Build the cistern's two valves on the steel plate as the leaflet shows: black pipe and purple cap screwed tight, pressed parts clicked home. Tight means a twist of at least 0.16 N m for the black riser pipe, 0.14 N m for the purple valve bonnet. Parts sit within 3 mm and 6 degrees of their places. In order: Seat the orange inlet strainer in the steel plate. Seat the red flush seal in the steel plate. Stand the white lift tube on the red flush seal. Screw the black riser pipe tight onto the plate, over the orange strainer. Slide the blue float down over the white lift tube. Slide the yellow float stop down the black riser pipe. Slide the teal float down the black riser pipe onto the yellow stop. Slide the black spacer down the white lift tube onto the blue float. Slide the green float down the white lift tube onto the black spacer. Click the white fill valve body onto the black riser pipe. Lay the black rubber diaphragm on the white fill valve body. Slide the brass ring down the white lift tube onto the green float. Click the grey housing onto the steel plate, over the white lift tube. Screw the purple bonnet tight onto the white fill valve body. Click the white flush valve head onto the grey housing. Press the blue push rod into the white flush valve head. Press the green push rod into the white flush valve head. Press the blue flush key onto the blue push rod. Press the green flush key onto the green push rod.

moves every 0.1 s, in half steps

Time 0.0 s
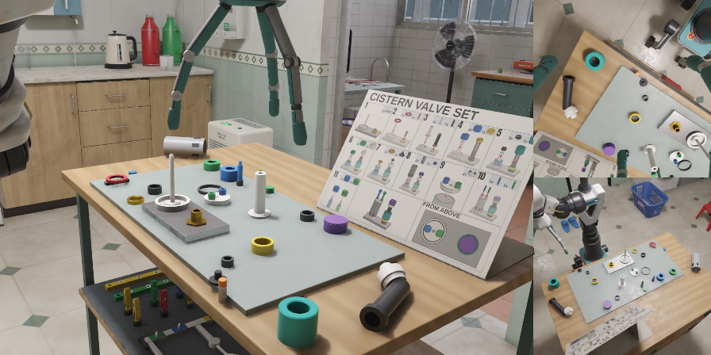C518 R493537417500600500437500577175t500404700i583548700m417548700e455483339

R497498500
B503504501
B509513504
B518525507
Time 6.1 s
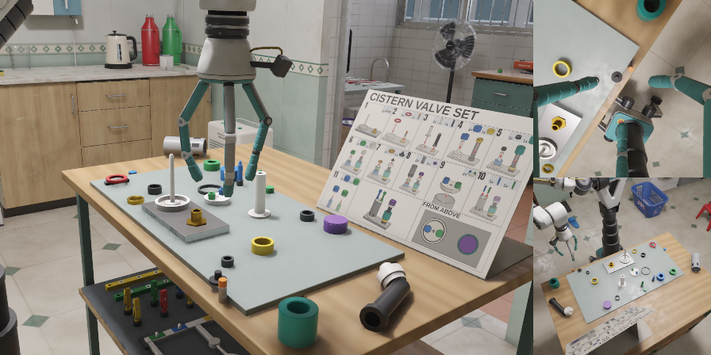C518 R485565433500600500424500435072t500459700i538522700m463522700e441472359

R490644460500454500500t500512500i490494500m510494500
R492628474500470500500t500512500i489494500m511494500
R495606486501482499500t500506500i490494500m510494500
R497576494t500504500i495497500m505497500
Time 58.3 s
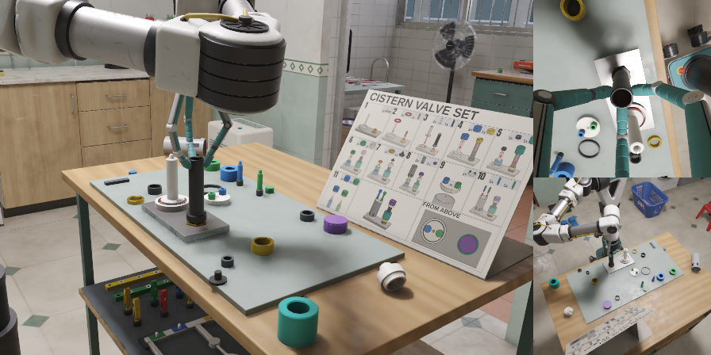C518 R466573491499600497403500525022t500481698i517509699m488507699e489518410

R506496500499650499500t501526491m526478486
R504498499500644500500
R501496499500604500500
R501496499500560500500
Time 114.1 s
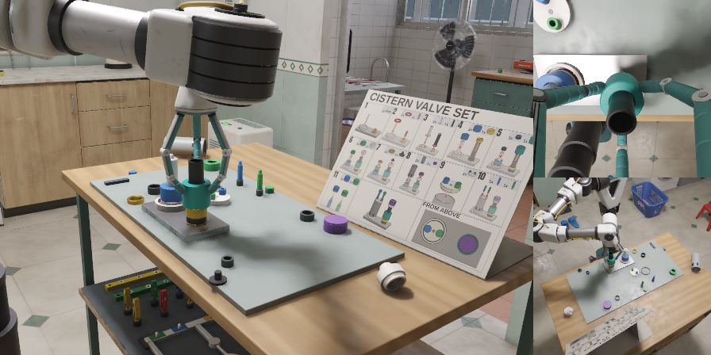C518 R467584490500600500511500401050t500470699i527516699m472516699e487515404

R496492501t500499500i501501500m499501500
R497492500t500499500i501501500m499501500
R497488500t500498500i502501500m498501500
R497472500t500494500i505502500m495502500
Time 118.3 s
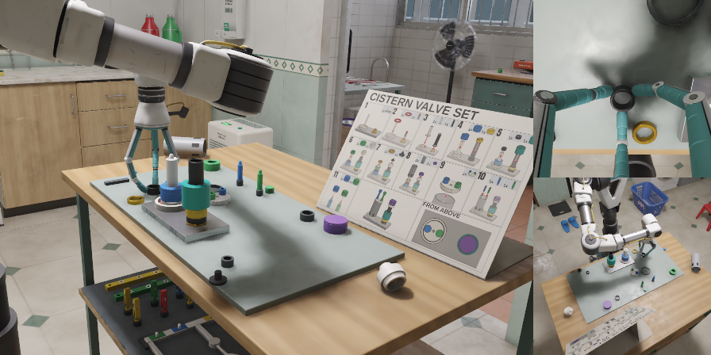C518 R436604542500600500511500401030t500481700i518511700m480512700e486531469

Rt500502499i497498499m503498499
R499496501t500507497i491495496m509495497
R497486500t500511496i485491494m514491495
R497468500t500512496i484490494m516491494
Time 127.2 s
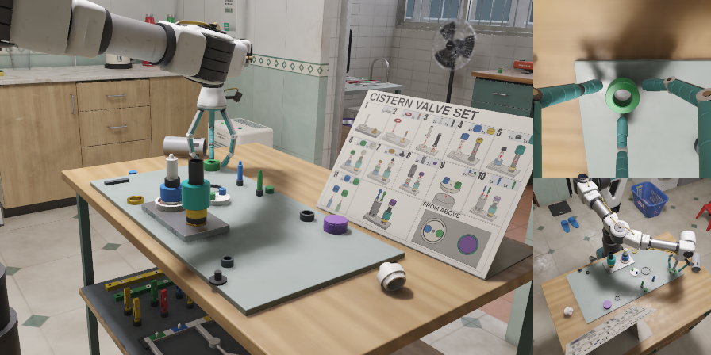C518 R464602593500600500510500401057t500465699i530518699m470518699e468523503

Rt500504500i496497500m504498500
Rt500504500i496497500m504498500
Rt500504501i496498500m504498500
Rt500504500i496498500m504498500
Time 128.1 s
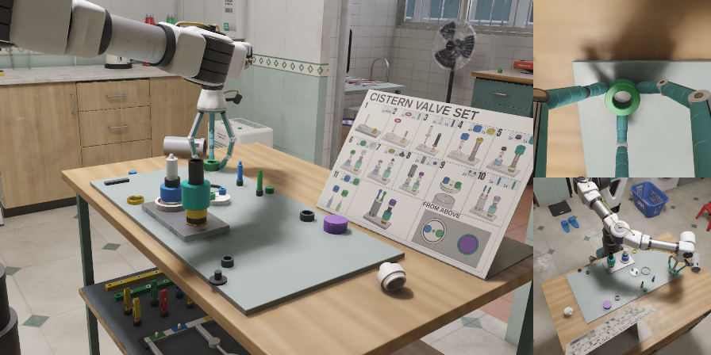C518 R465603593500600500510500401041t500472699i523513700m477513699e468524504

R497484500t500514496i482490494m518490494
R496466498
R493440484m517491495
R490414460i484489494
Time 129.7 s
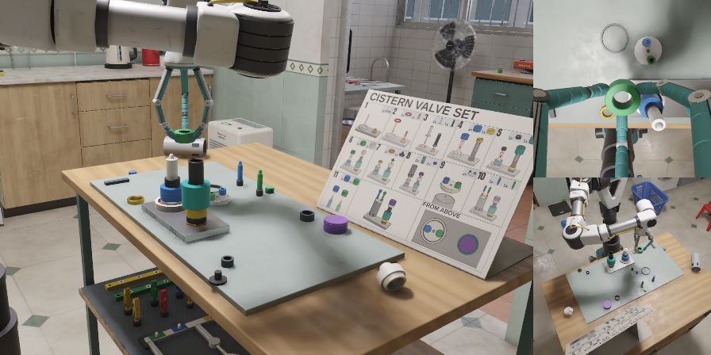C518 R455568530500600502510502401038t500474698i522513699m478512699e494512452

R477480382
R482504407i483490495m517492495
R486522439
R491530467
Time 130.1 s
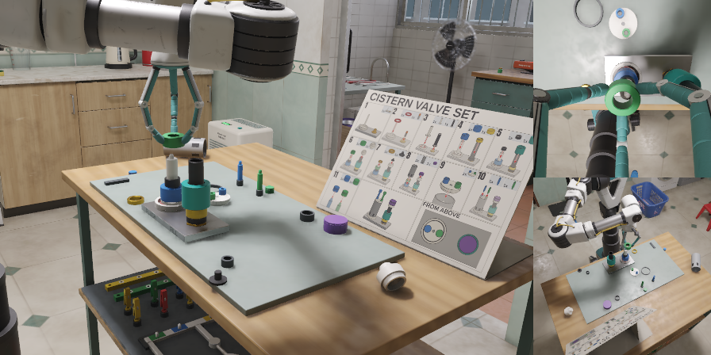C518 R452567513500600501510501401038t500475698i522513699m478513699e495512438

R493524487
hold
R497504500
hold
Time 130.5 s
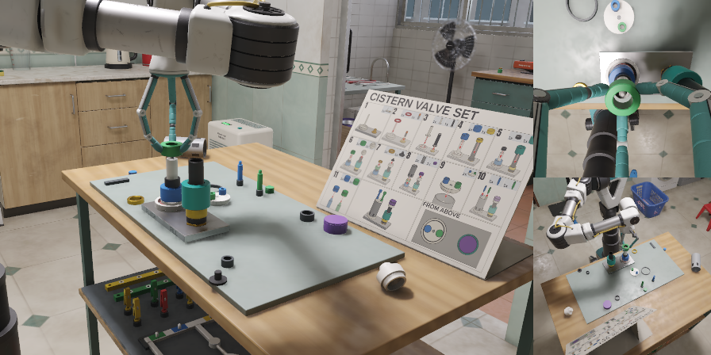C518 R452571512500600500510500401038t500475698i522513699m478513699e494514436

hold
hold
R497500500
R497504500
R497508500
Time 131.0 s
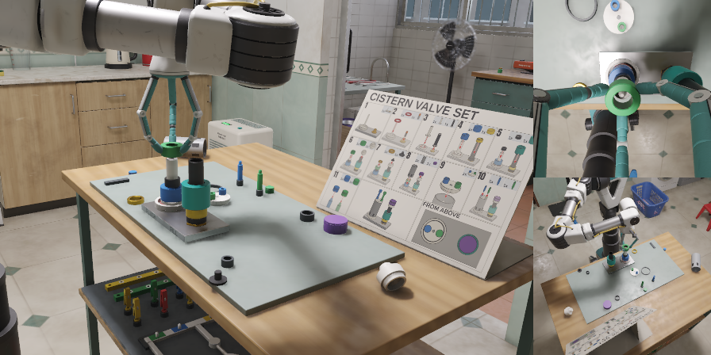C518 R452571512500600500510500401038t500475698i522513699m478513699e494514436

R496508501
R496508501
R496508501
R497510500
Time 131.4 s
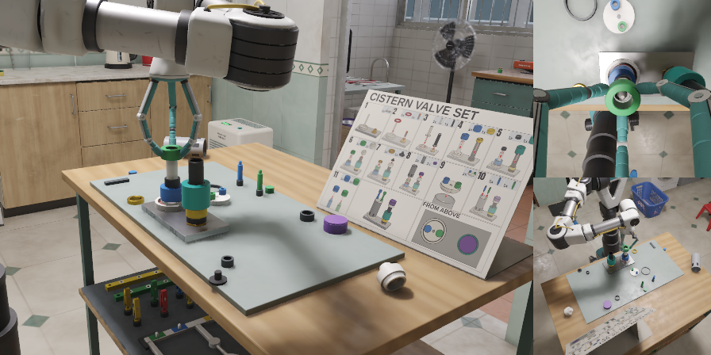C518 R451573512499600500510500401038t500475698i522513699m478513699e494515436

R497510500t500511497i482491494
hold
hold
hold
hold
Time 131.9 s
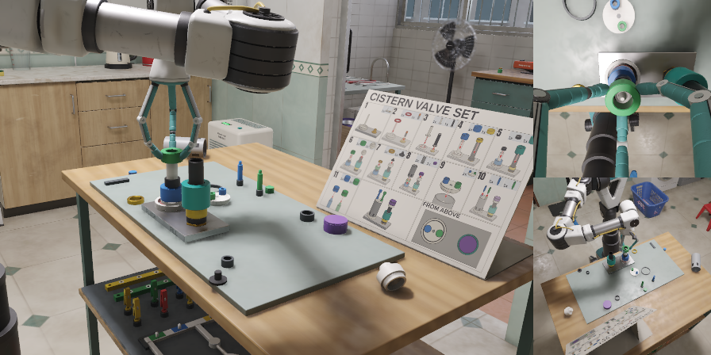C518 R452574512500600500510500401038t500475698i522513699m478513699e494515435

R497514500
R497530500
R497542500
R497540500
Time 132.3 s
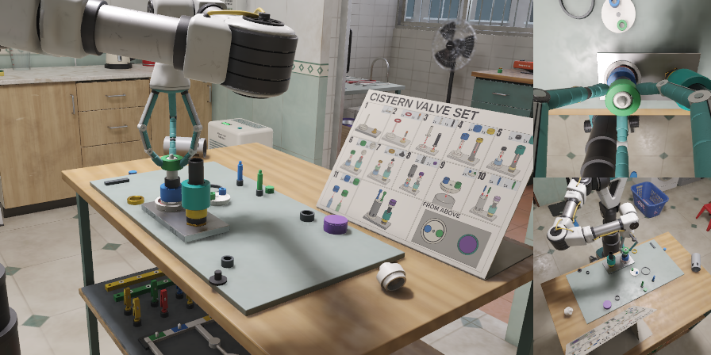C518 R452579512499600500510500401038t500475698i522513699m478513699e494517435

R497532500i482490494m518492494
R497524500
R497514500
hold
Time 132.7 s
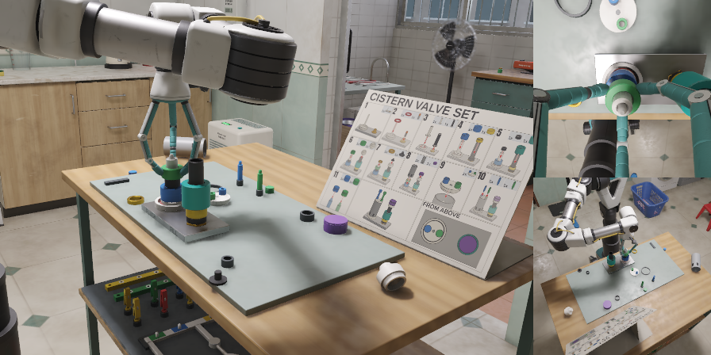C518 R452583512499600500510500401038t500475698i522513699m478513699e493519434

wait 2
Rt500508498i487493496m513494496
R497496500t500503500i495497499m505498499
R497494500t500499500i501500500m499500500
R497492500t500499500i501501500m499501500
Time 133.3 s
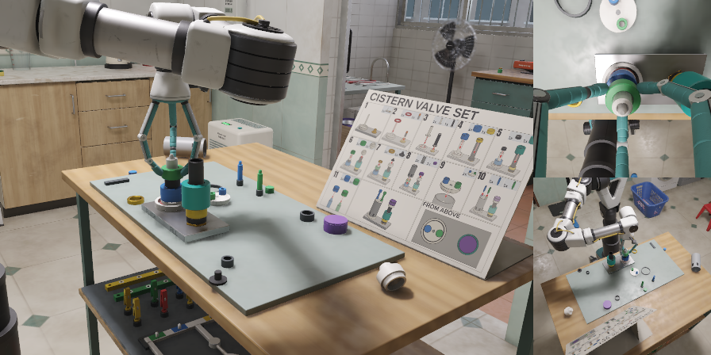C518 R452583512500600500510500401042t500473699i524514700m477514699e493519434

R497492500t500498500i501501500m499501500
R497488500t500498500i501501500m498501500
R497472500t500494500i505503500m495503500
R497450500t500489500i510505500m490505500
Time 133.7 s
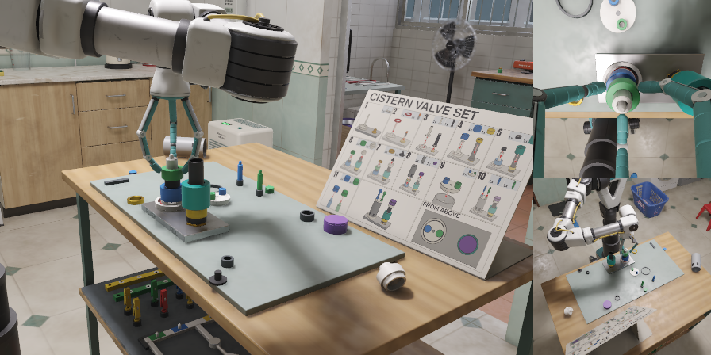C518 R452581512499600500510500401052t500468699i528517700m473516699e494519434

R499426499t500487501i512506500m488506501
R506412495
R525414480501506499500m496503500
R551430461503512500500
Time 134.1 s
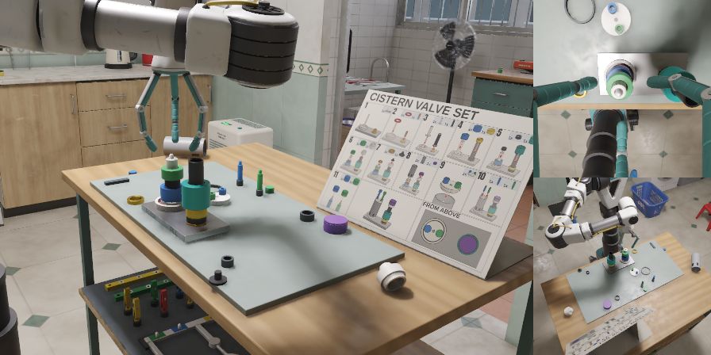C518 R454568510500600501509501400074t500457700i538521700m462522700e494513434

R584454438504520502500t500499500
R609476420507524504500e469476345
R623494409507528504500
R629506404508530503500
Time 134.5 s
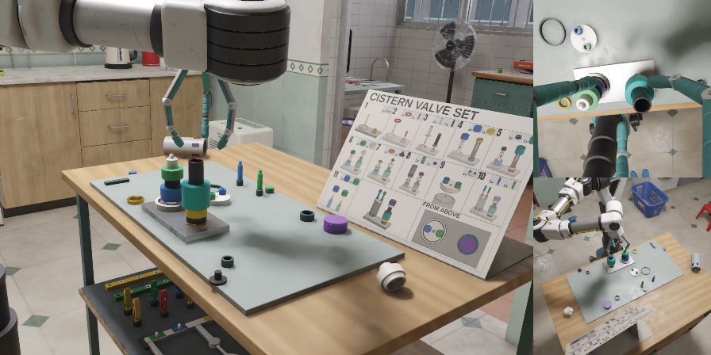C518 R471564498498600505495505400075t500456700i538522700m462522699e491509413

R629512404508530503500
R630514402508530503500
R630514402507530504500
R630514402507530504500
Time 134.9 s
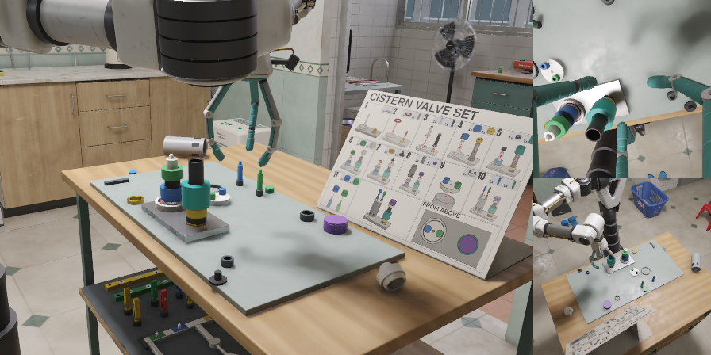C518 R493567483496599510478509403075t500456700i538522700m462522699e481507391

R630514405507530504500
R630514405508530506500
R632514404508530506500
R630514402508530506500
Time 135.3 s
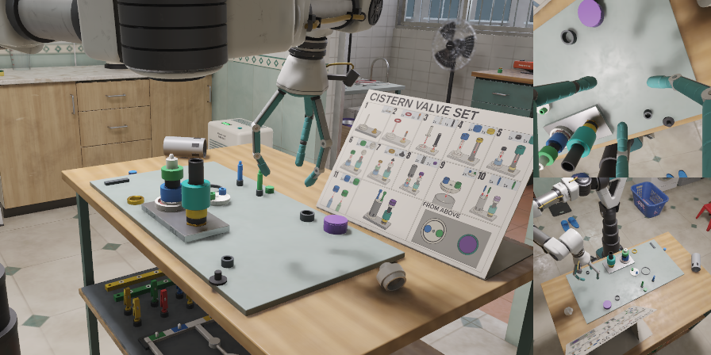C518 R514569467494599515462512408075t500456700i538522700m462522699e474505380

R630518402505530506500
R629524404505528506500
R627534405505528506500
R625544408505528506500
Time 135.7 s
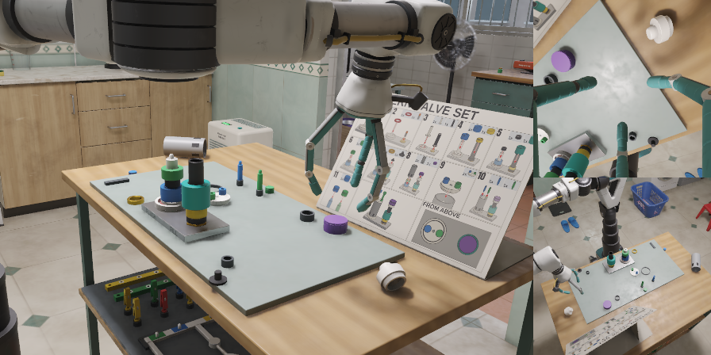C518 R536574452492598520447513416075t500456700i538522700m462522699e473505379

R614560414505526506500
R600574425504524504500
R575584443503518503500
R549582462501512501500
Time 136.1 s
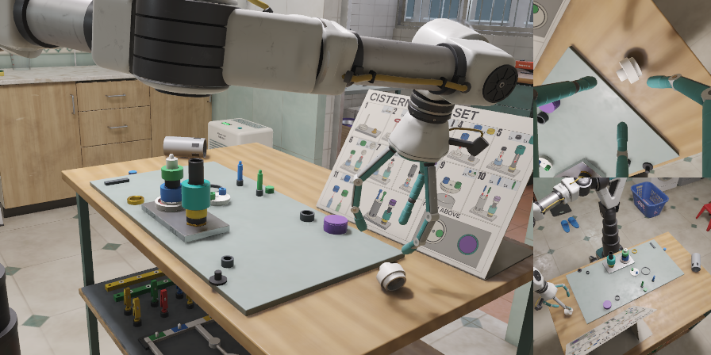C518 R552586441491597524437513423075t500456700i538522700m462522699e477509384

R526566478e513518523
R510546490
R502524496
hold
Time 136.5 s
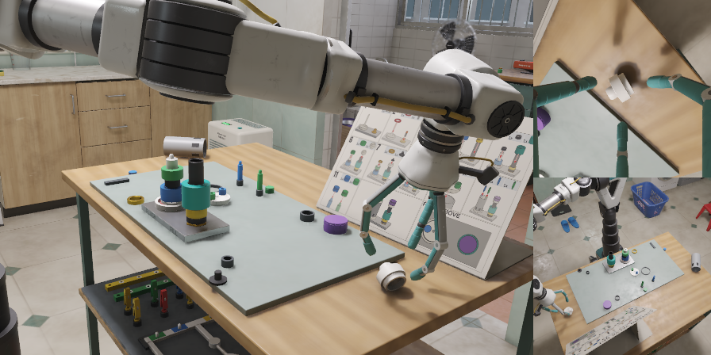C518 R554594439491597524436513425075t500456700i538522700m462522699e478511386

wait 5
R496496501
R496494501
hold
hold
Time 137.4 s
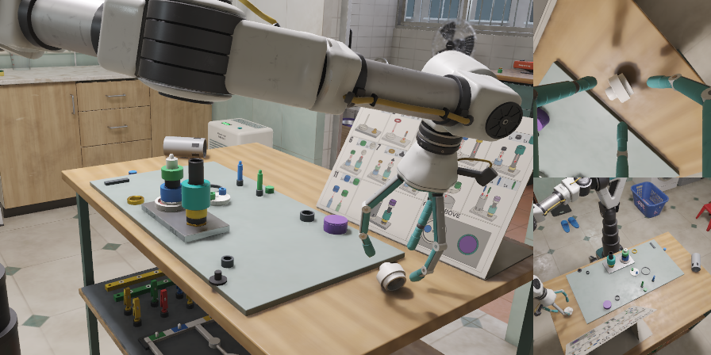C518 R554594439491597524436513425075t500456700i538522700m462522699e478511386

R499518496500504500500t500505500i496498500m504497500
R499540493501506501500
R497554494t500504500i496498500m504497500
R496548501t500505499i494497499m506497499
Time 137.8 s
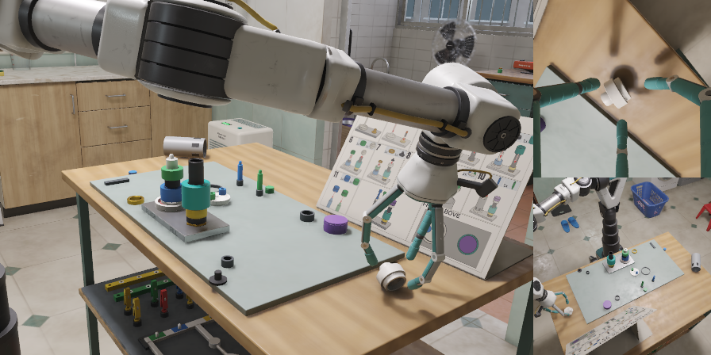C518 R554599438491597524434512426066t500461700i534520700m466519700e478512387

R494536505t500501500i499499500m501500500
R494524505
R496514504
hold
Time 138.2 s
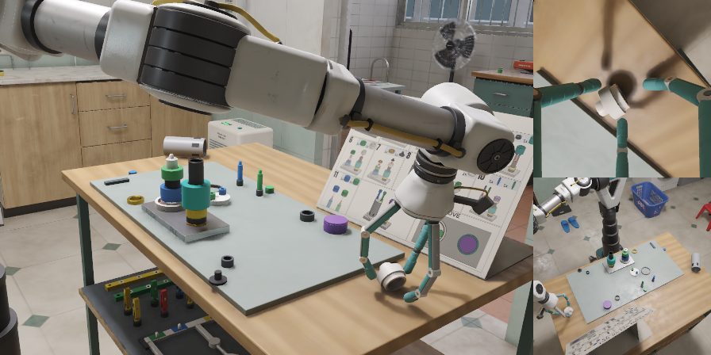C518 R554605439491597525434513426063t500462700i533518700m467519699e479514388

hold
hold
Rt500503500i497499500m502498500
Rt500505500i495498500m504497500
Rt500505500i495498500
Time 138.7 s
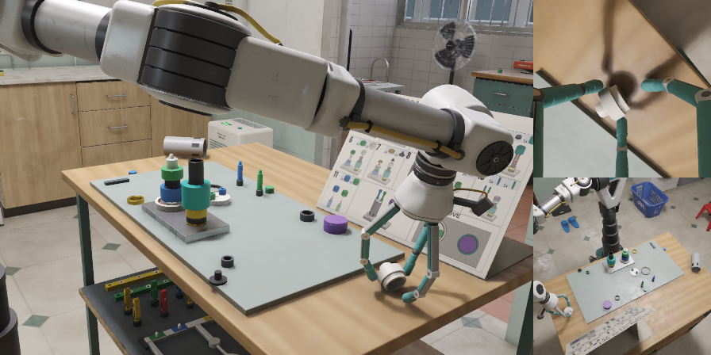C518 R554605439491597525434513426055t500466700i529517700m470517700e479514388

Rt500505500i496497500m504498500
Rt500505500i496497500m504498500
Rt500501500i496497500m501500500
Ri495497500
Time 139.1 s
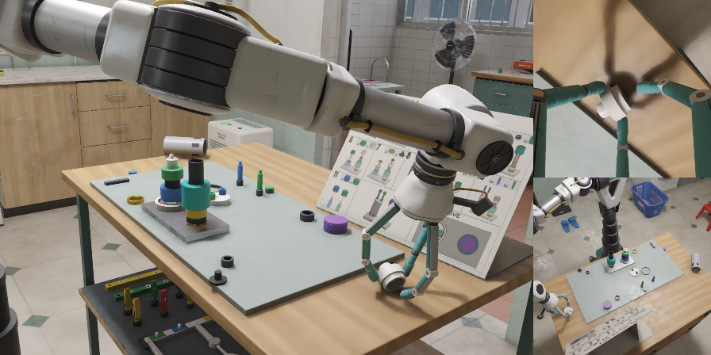C518 R554605439491597525434513426049t500469700i524514700m472517700e479514388

Ri495497500m500499500
Ri495498500
Ri495498500
Ri495497500
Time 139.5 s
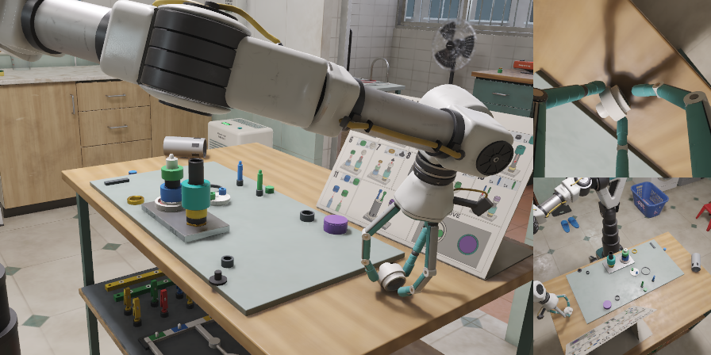C518 R554605439491597525434513426044t500468700i517510700m471517700e479514388

Ri496497500
Ri496497500
Ri496497500
Ri495497500
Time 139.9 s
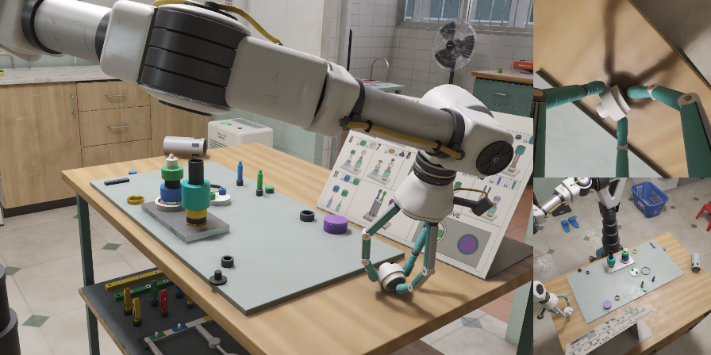C518 R554605439491597525434513426040t500468700i512506700m471517700e479514388

Ri495498500
Ri495498500
Ri495497500
Ri496497500
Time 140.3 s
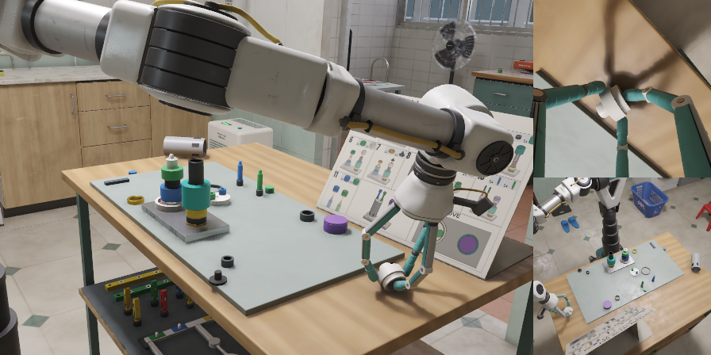C518 R554605439491597525434513426035t500468700i505503700m471517700e479514388

Rt500502499i499499499m502499499
Rt500506498i495497497m507495498
Rt500507498i495497497m508495498
Rt500505499
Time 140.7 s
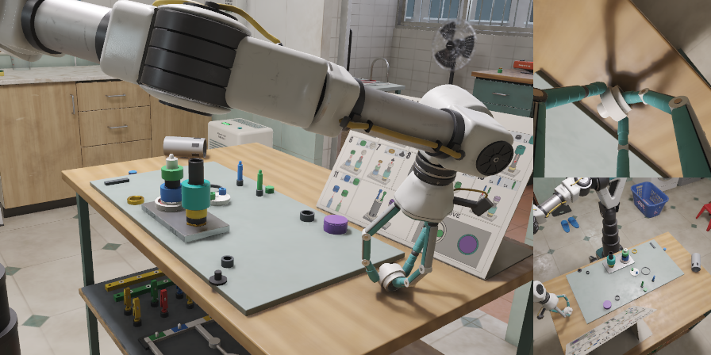C518 R554605439491597525434513426029t500471699i501500697m473518699e479514388

Rm506493499
hold
hold
R494476503500504500500
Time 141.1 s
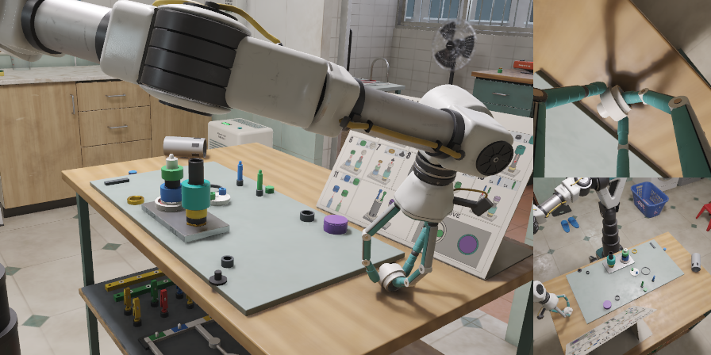C518 R554605439491597525434513426029t500470699i501500697m473517700e479514388

R489454505501510504500
R474438516504528519500
R457436527505550537500i498500499m505492498
R441448539504568554500
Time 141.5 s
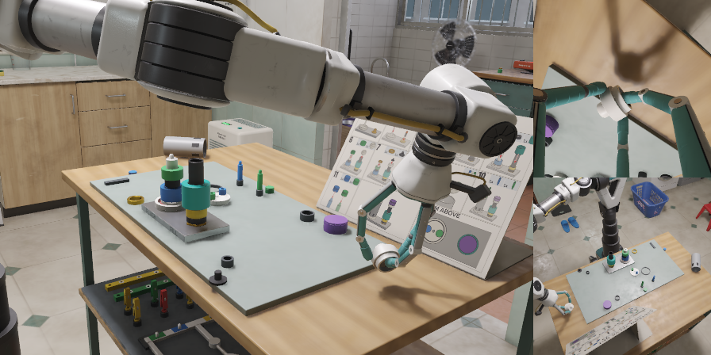C518 R550596442485595528421505439029t500470699i501500697m473517699e478512387

R431462546504578565500
R425476549499582572500
R422486548495582576500
R423494550489580579500
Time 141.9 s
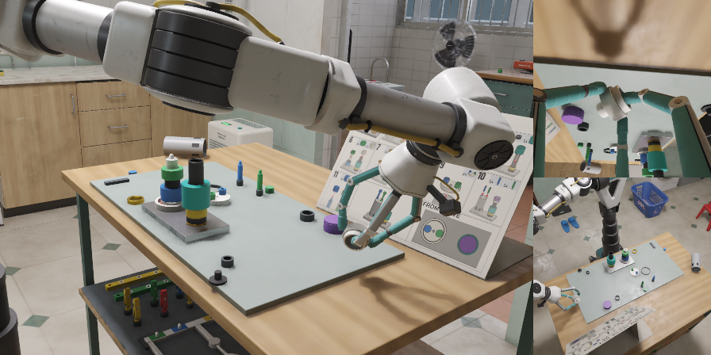C518 R537592450464585540407470480029t500470699i500500697m473516699e479514389

R423496550483576582500
R422498551479572586500
R422498551475568587500
R422500551472564590500e509534527
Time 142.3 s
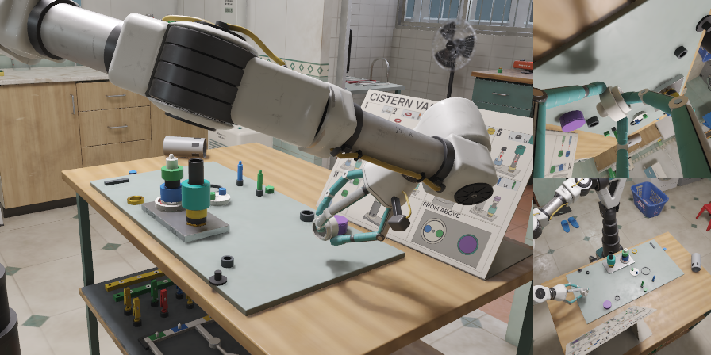C518 R524591459446568549431431521029t500470699i500500697m473516699e480518391

R421502550467560591500
R421500550463554592500
R419502551462548594500
R421502553457542595500
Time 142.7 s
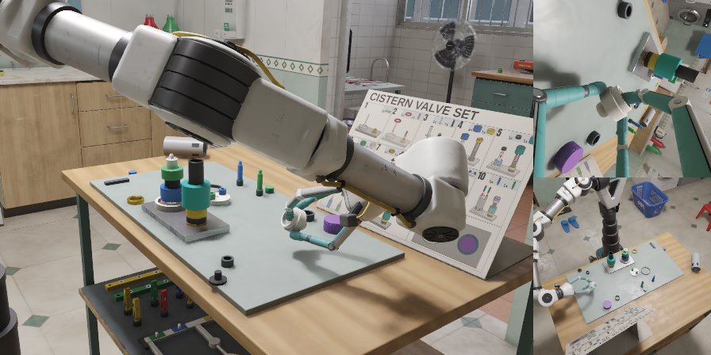C518 R510590468432547556483415551029t500470699i500500697m473516699e481523394

R419504551456538596500
R422506551455530595500
R425512549456524591500i500500501
R434522543461518578500
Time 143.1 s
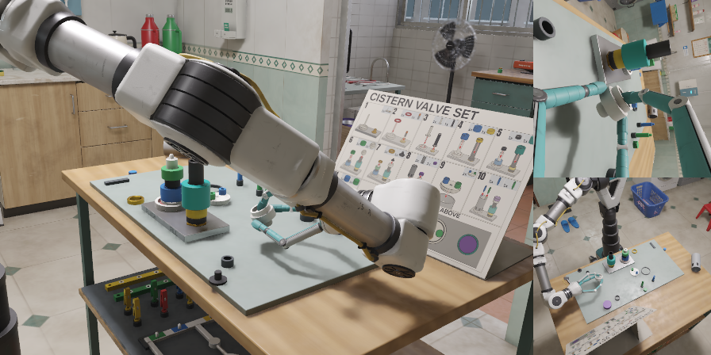C518 R498590476423523560534435568029t500470699i501501697m473516699e481530397

R447532534467512564500
R463536521479506542500i498499499
R478532512489502524500
R489522505i499500499
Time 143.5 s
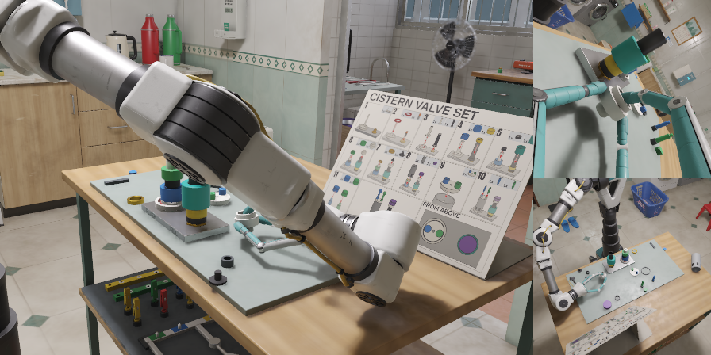C518 R492595480421512561550454574029t500470699i500500697m472516699e480537401

hold
hold
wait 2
R496498501497500497500
R493500501496500493500
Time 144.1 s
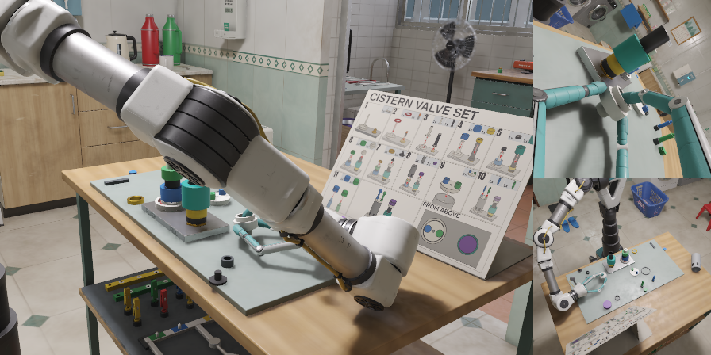C518 R492597480421512561550455574029t500470699i500501697m472516699e480538402

R493502501495500491500
R493506501
R496506501
R496506501
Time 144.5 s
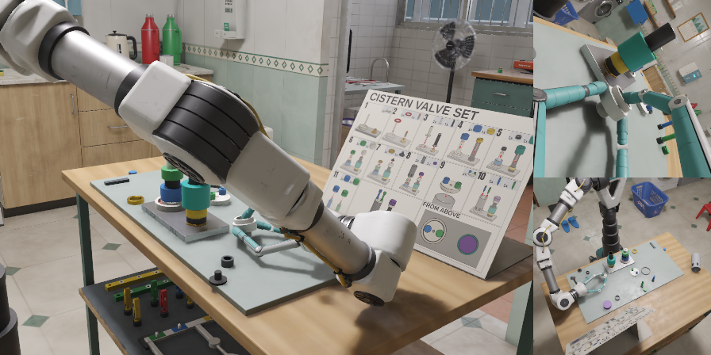C518 R492598480422516560548455575029t500470699i500501697m472516699e480536401

R497504500
hold
hold
hold
Rt500503500i500499500m504495499
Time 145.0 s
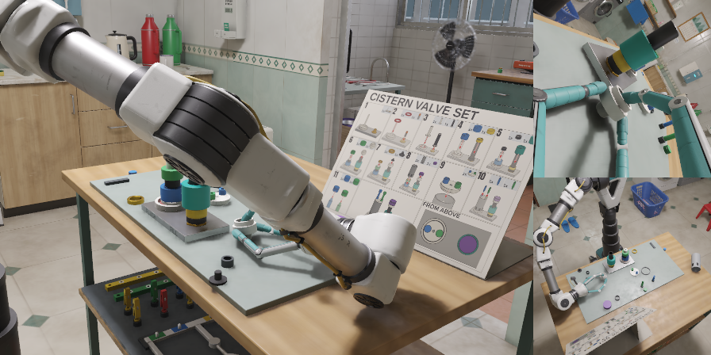C518 R492599480422516560548455575029t500470699i500501697m472516699e480537401

R496498501t500501500i500499500m502498500
Rt500499500i500501500m499500500
Ri501501500m499501500
Rt500498500i502502500m498501500
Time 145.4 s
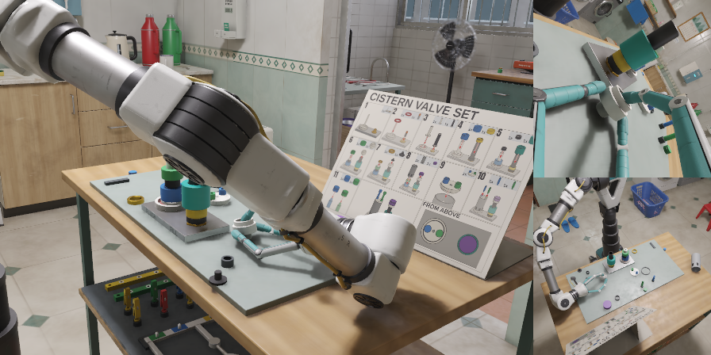C518 R492599481422516560548455575032t500469699i501501697m471517700e480537401

Rt500498500i503502500m498501500
Rt500495500i507504501m495502500
Rt500489500i518510502m491505500
Rt500491500i522512502
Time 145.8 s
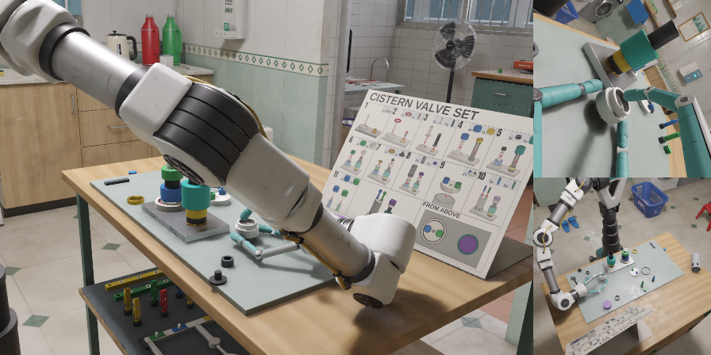C518 R491599481422516560548455575048t500462699i511507698m466520700e480537401

Rt500496500i522512501m497501500
Rt500502500i514508500m501499500
Rt500503500m503498500
Rt500503500m504498500
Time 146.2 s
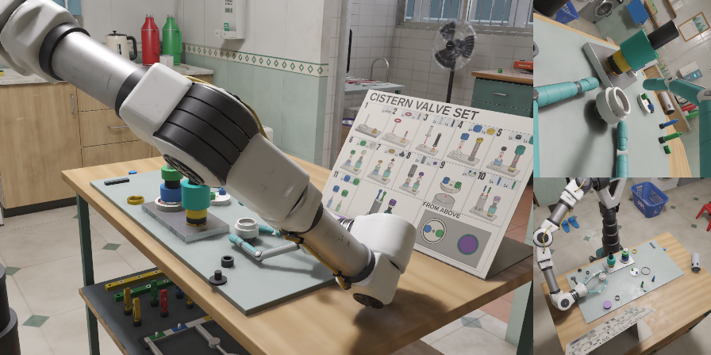C518 R491599481422516560548455575068t500459699i533519699m464521700e480537401

hold
hold
hold
Rt500497500i503502500m497501500
Rt500496500i504502500m496502500
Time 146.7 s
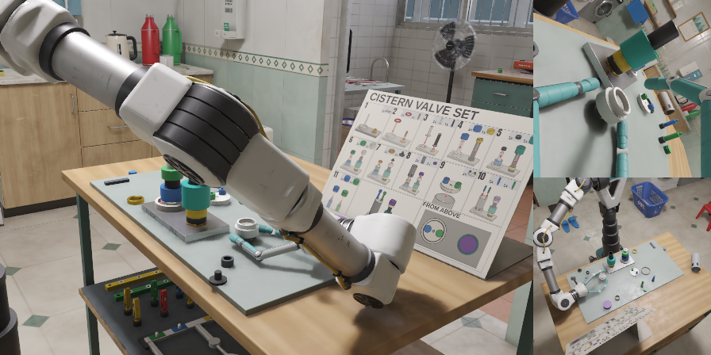C518 R491599481422516560548455575069t500459699i535520699m465520700e480537401

hold
Rm499501500
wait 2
R500494497
R512484489
R525472477
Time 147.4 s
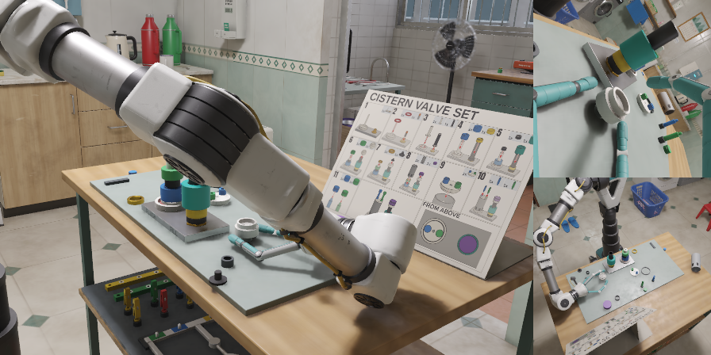C518 R492599480422516560548455575073t500457699i537521699m463522700e480537401

R536462469500500494500
R538458467502498484500
R528458477507494463500
R513460488510486441500
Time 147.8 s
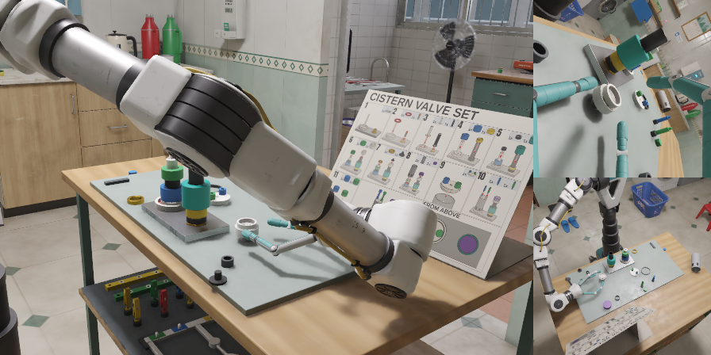C518 R498593475423521560544450575073t500457699i537521699m463522700e481533400

R497462500514478418500
R487462507514468404500
R480466514515460399500
R477468516512450398500
